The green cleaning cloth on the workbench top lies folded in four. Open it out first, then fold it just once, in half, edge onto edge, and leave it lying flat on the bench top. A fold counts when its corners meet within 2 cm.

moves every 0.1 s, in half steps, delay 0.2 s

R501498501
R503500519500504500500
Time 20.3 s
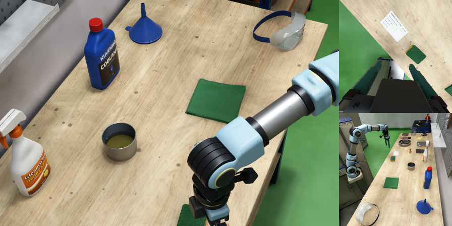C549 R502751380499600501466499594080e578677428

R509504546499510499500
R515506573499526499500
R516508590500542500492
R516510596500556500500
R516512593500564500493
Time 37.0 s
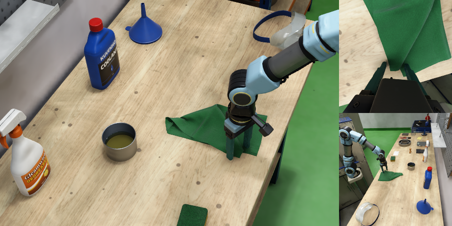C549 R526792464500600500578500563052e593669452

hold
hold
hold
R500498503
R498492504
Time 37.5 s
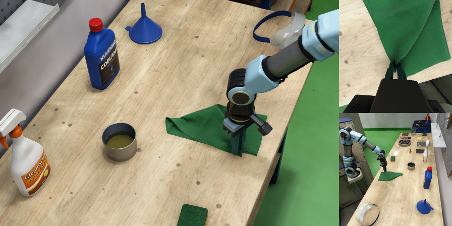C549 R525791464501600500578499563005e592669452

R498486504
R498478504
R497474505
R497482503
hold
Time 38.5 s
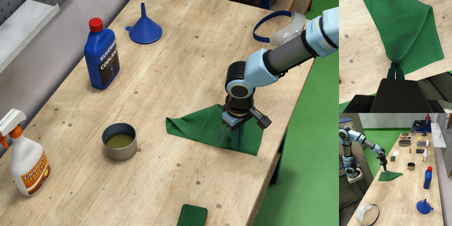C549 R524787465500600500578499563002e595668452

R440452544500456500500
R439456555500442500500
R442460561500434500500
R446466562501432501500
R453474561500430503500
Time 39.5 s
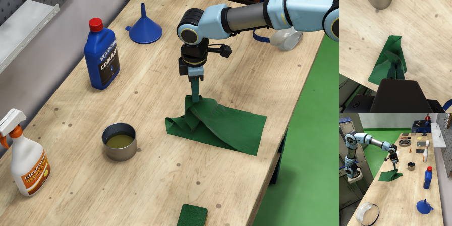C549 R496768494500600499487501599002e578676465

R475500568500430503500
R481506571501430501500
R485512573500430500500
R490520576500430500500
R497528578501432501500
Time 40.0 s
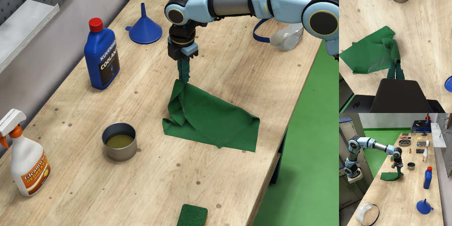C549 R490768513500600499430501571002e571683477

R507538577501432501500
R517544576500436503500
R525548569500446503500
R531550558501458501500
R532548544501476499500
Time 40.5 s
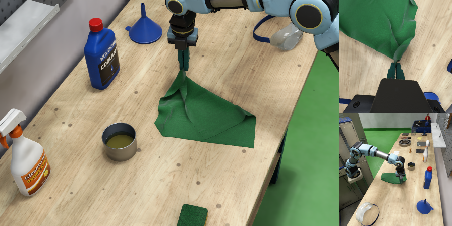C549 R491778534500600499402500517002e568692492

R529540536
R526534525
R522526518500500500523
R511512512
R502502509501500501523
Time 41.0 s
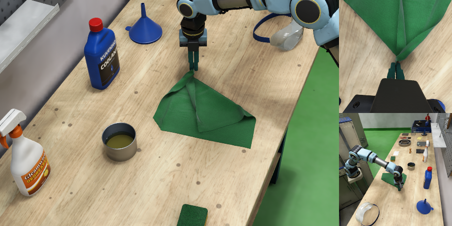C549 R498790544501600500400501503002e570695500

R498496507
R500494506500500500500
R500494503
hold
hold
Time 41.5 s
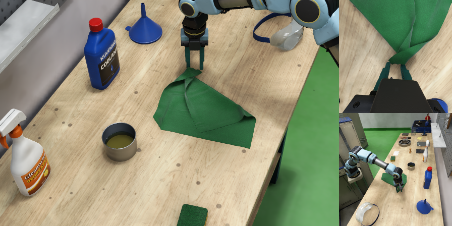C549 R499791547500600500400500502029e570696501

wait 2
R501484499
R501470499501502501500
R502456490501512501500
R503448479500526500500
R502450463500540500500
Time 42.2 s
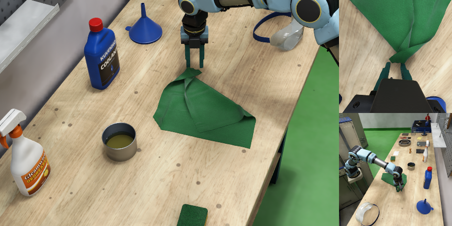C549 R499787546500600500400500503029e571695500

R502458455500552500497
R504468448499560499500
R504476448499564499500
R504482448500564500500
R504486451500564500500
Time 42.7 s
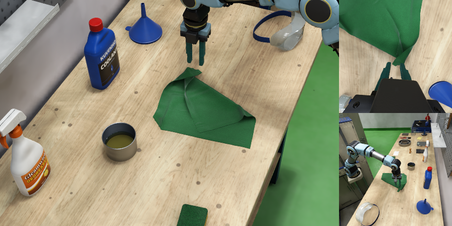C549 R499776537500600500409500542026e573687491

R504490451499564499500
R504492451499564499497
R504494451500566500500
R504496451500566500500
R504498451499564499500
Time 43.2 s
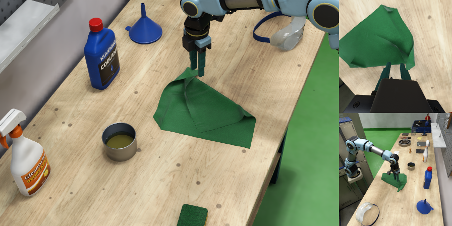C549 R500773523500600500449500586023e575682480

R504500451499564499500
R504502448500564500500
R504504442500564500500
R504506442500560500500
R504510442499554499500
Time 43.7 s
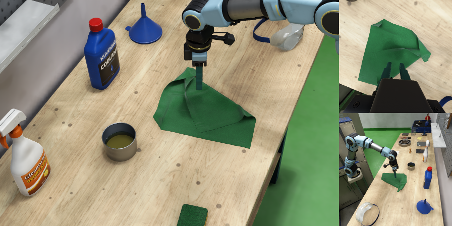C549 R501773511500600500501500600023e576678471

R506516444499540499500
R504518451500526500500
R503512468500514500500
R501504486
hold
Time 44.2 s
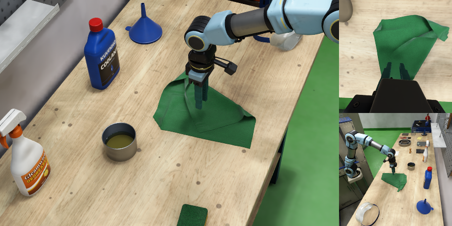C549 R502777494500600500548500588023e578676463

R500500500500500500500
hold
hold
R509516492500496500500
R516532485500494500500
R515542484500494500500
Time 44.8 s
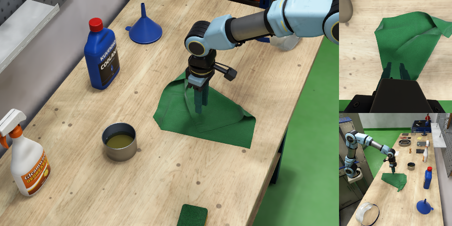C549 R502777493500600500550500586023e578676462

R510542491500494500500
R506540495500494500500
R503534497
R501520499
hold
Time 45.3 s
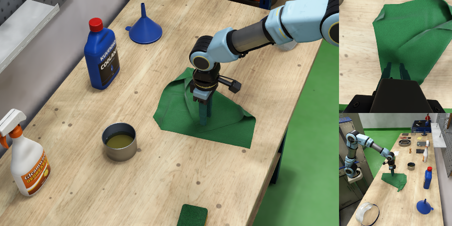C549 R505788490500600500545500589023e576676462

hold
hold
R501502499
R501508499
R501512501
R501510501
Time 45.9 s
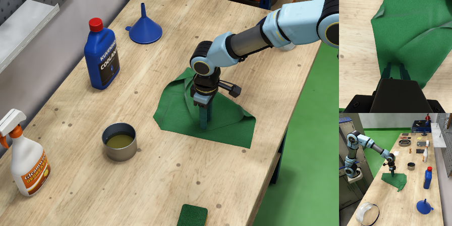C549 R505791489500600500545500589023e575677463

R500498500500500500497
R500498500500500500496
hold
hold
hold
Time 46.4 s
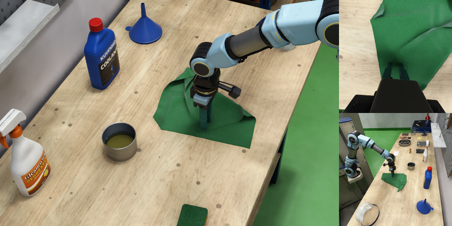C549 R505792489500600500545500589019e574677463

hold
R501500501
R501500501500500500495
R503500503
R503500503500500500490
R503500503
R503500503500500500495
hold
R503500503
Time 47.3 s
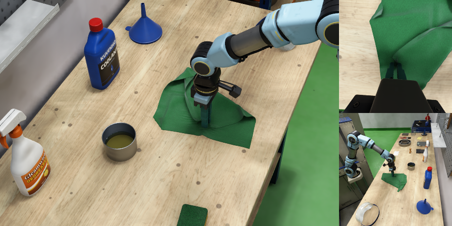C549 R505792490500600500545500589004e574677463

hold
hold
R501500501
R503500503
R503494503
R503488503
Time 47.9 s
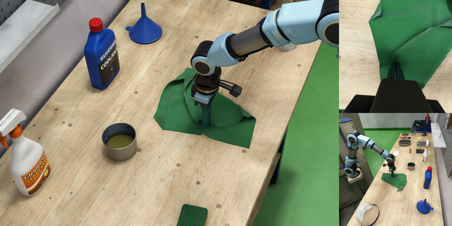C549 R505792491500600500545500589002e575677463

R503482506
R504478507
hold
hold
R500498500
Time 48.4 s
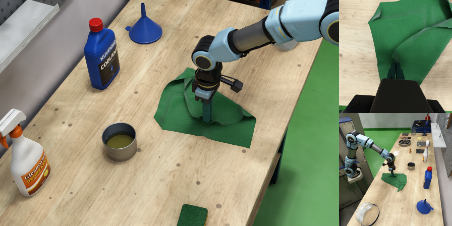C549 R506789492500600500545500589002e576676463

hold
R503494500
R510472508500504500500
R520448519500508500500
R534438532500512500500
R546442542500518500500
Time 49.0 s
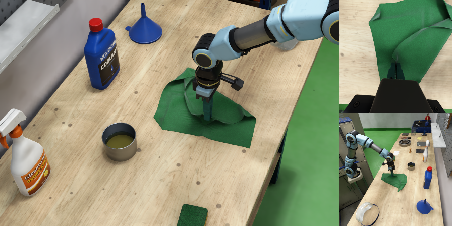C549 R507786493500600500546500589002e578676463

R555452552500524500500
R561464558500528500500
R565476560500530500500
R566488562500532500500
R567500563500532500500
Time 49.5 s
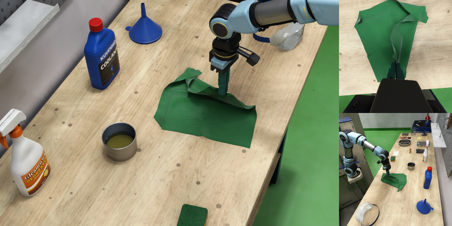C549 R519772505500600500562500579002e590670463

R566510564501532499500
R563522561500530497500
R561532558499528499500
R555542550500524500500
R547548544501518501500
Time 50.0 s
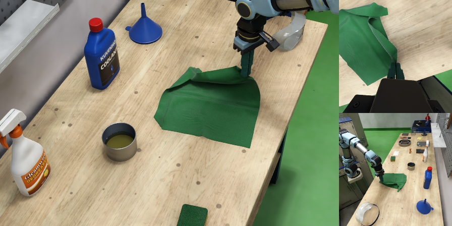C549 R537774522500600500582500557002e595669466

R535548533501512499500
R524544524
R516540515
R512532511501500501509
R508518506
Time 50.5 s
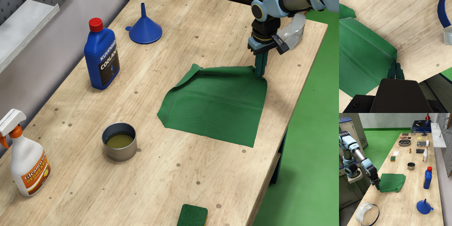C549 R548786532500600500589500545002e592671472

R505504503500500500511
R505496503
R507492502
R507484502
R507476502500500500514
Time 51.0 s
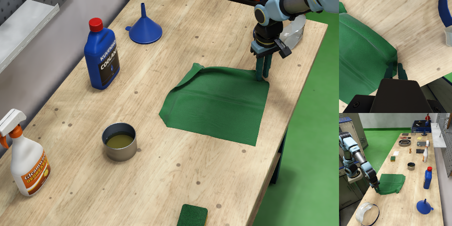C549 R550791534500600500589500545013e591672474

R504472502
R500476500500500500518
R497482500
R496488498
R499492499
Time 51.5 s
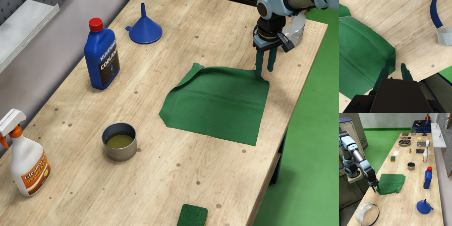C549 R552786535500600500589500545031e594671473

hold
hold
hold
R486510496500492500505
R473522494500484500500
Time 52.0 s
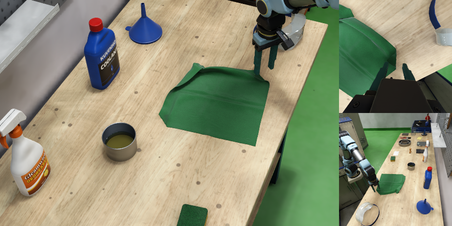C549 R551783534500600500589500545040e594671472

R476532494500488500500
R490534495
R501526499
R508516503
R518506511
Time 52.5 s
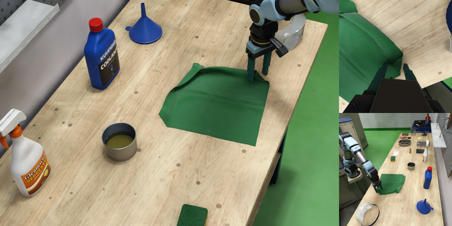C549 R547790533500600500586500551045e590673474

R525500515
R527496516
R526496514
R523494514
R522492512
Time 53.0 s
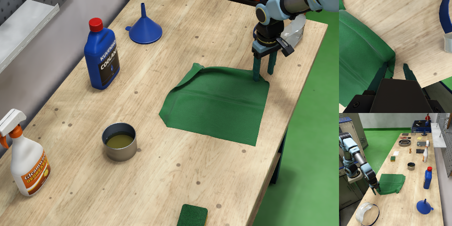C549 R552792537500600500586500551045e590673476

R518490511
R518490511
R519496512
R518502511
R514508506
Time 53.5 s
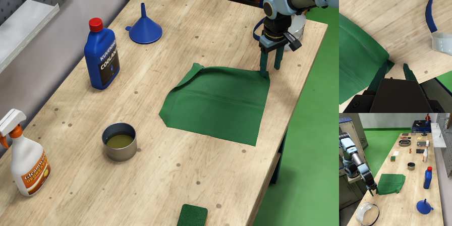C549 R557790540500600500586500551045e593672477

R510510505
R505510503
R504508502
hold
hold
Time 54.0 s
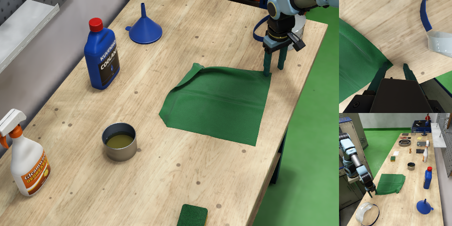C549 R560792542500600500586500551045e593673478

R500500500
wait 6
R500488500500498500500
R499472499
R490456498500498500500
R479446497500496500496
R459442494500494500500
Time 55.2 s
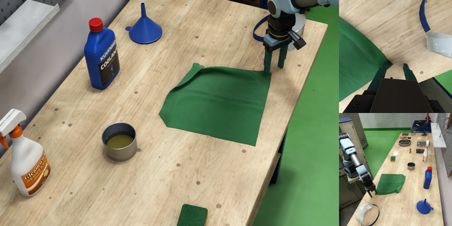C549 R560791542500600500585500552045e594672477

R440446490499494499494
R421456487500492500500
R412468485500488500494
R407480487500488500500
R404488486500488500496
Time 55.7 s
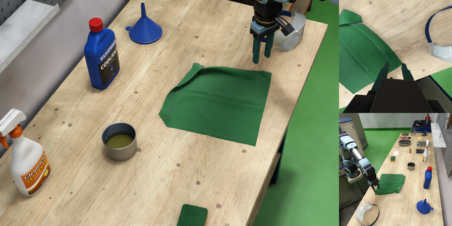C549 R547776540500600500582500557035e593671474

R403496485500488500500
R406502485500490500500
R410508487499492501500
R420512489500492503500
R434516489
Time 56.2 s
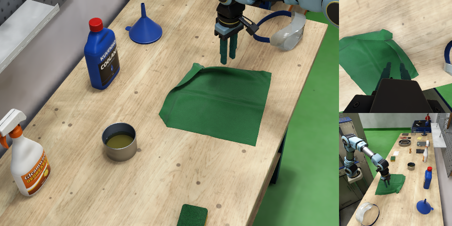C549 R521773536501600500576499565025e580677476

R449518492
R469512496500500500500
R487504498
hold
hold
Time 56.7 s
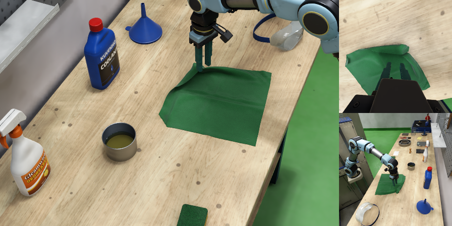C549 R505777533501600500573500568025e570684479

R502516496501500501475
R502534493
R503542492
R503540497
R501536499
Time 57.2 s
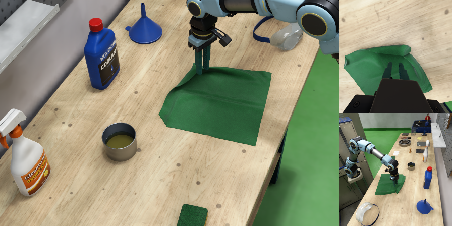C549 R504781533500600500573500568014e569685479

R500532500
R494520508
R486510521
R477502534
R472500544
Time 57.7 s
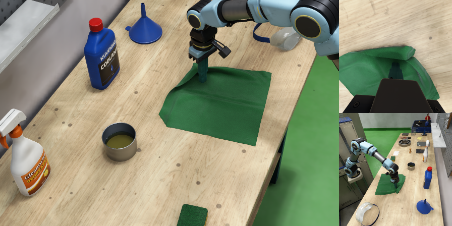C549 R504791533500600500573500568000e566688481

R471498548
R470498551
R472498549
R476498551
R478500550
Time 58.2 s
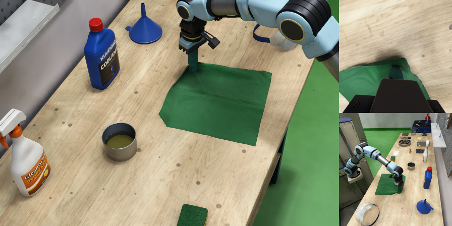C549 R497791543500600500573500568000e560696488

R482502546
R487504536
R493504525
R496502514
hold
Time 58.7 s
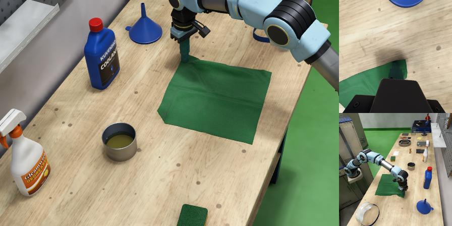C549 R491792557500600500573500568000e555707497

hold
hold
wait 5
R504492502499500501500
R505488506
R511490515
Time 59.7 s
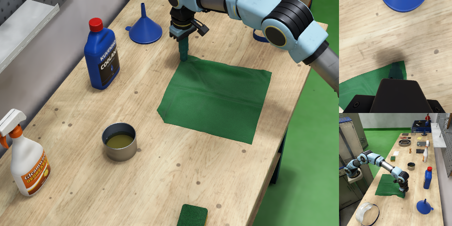C549 R490792559500600500573500568000e555709498

R515496519
R513504518
R507508507
R501508501
R497502500
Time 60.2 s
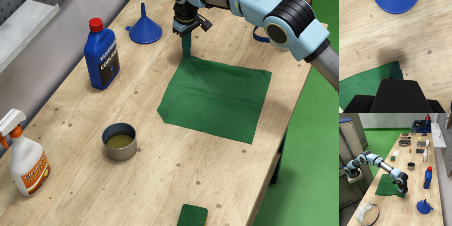C549 R493791562500600500573500568000e556709501

R490500501
R484500501
R480500502
R479500503
R481500503
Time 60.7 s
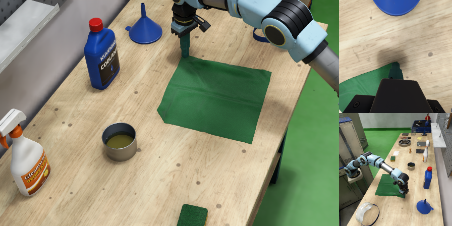C549 R491792563500600500573500568000e555712501

R484500501
R490500501
R494500500
hold
hold
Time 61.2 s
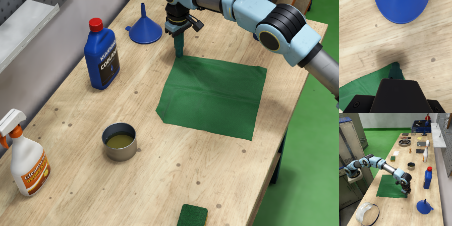C549 R487792563500600500573500568000e552717503

hold
R500486500
R500472497
R501460483501502501500
R500454465
R499454445500504500500
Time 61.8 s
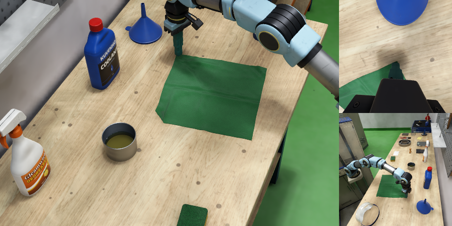C549 R486791563500600500573500568000e552717503

R501458429
R499466415500506500500
R499474406500508500500
R498484402499508499500
R498490405500506500500
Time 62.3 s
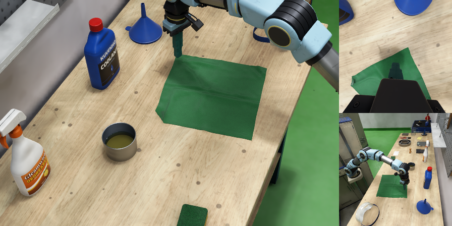C549 R486780550499600500575500566000e555702491

R497498404500506500500
R497504404499508499500
R494516406499508499500
R493524415500506500500
R492532429500504500500
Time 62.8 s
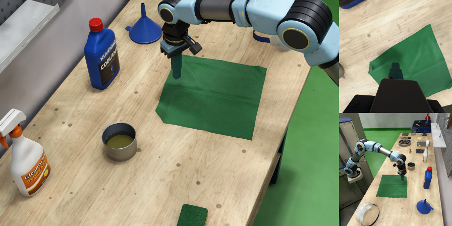C549 R485778522499600500580500560000e559691475

R492538443500504500500
R491542460
R489540475500502500500
R487528485
R482514486
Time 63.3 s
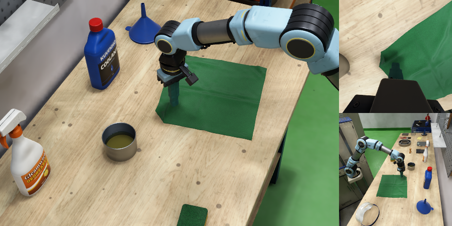C549 R482787504500600501582500557000e558690467

R477502486
R471500483
R468498483
R468498483
R474500483
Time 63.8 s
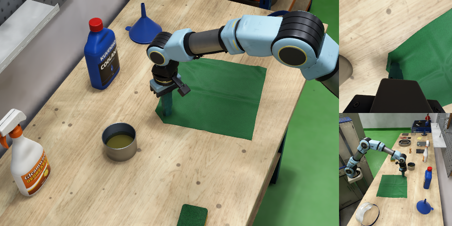C549 R476792500500600501583500556000e553694466

R479500486
R486502494
R495506497
hold
hold
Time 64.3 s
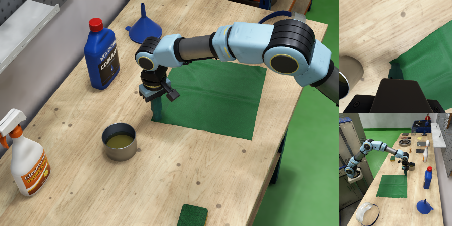C549 R470792496500600501583500556000e549698465

hold
hold
hold
R500502500
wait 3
R500488500499500499500
R503472500
R516456497497496500500
R532448493499490501510
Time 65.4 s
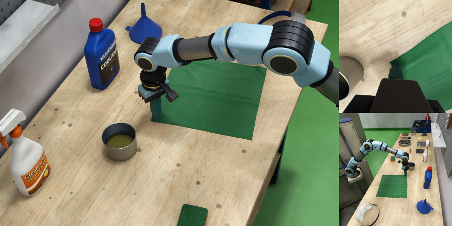C549 R469792496500600500583500556000e549698465

R553450487500482500507
R572456481500476500511
R588466478500468500500
R595476477500462500512
R599486476501460499500
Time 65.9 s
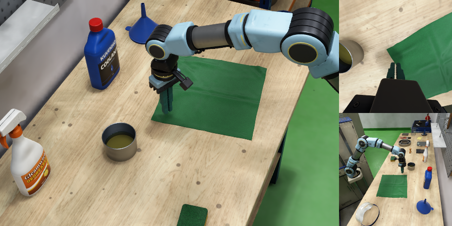C549 R480780493500600499575501566007e560687463

R600492477501460499506
R599498476499460499500
R598504477499464499500
R592510477500468500500
R583512479501474499500
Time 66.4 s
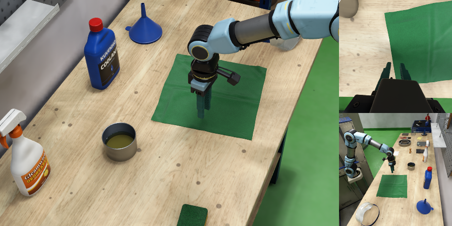C549 R503777487500600500550500587025e582673460

R569516484500484497500
R553518487499492499500
R532514493
R514506498
R504500499500500500500
